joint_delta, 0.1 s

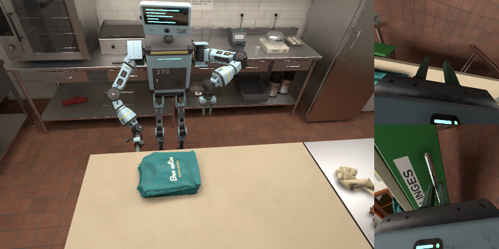R joints 57 36 -96 71 -40 -45 37, 567 -268 716, 91 2 -41, -41 1 -91, 12. L joints 121 50 -119 117 -96 68 -114, 444 241 985, 15 1 -99, 1 100 1, 34. Torso joints 490. Base. Camera 1687 -77 2004, -74 11 -67, 12 99 3

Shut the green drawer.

R501492506485497500508489 L498499500498500499499500 B500500500
